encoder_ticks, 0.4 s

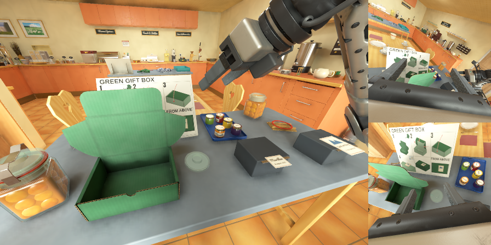R joints 96 48 -41 124 -94 102 47, 402 -155 1125, 67 31 -67, 43 -91 0, 69. L joints 72 45 6 128 -97 91 40, 365 211 1245, 78 -62 -7, -59 -77 24, 110. Torso joints 283. Base. Head -12 29. Camera 129 -19 1183, 85 -19 -49, -21 -98 0
3137,2598,1587,3456,981,3204,2578,69,2872,2555,2121,3501,942,3086,2501,110,283,0,0,2048,1908,2380

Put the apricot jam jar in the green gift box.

3046,2655,1548,3455,880,3157,2569,69,2872,2555,2121,3501,942,3086,2501,110,283,0,0,2048,1909,2380
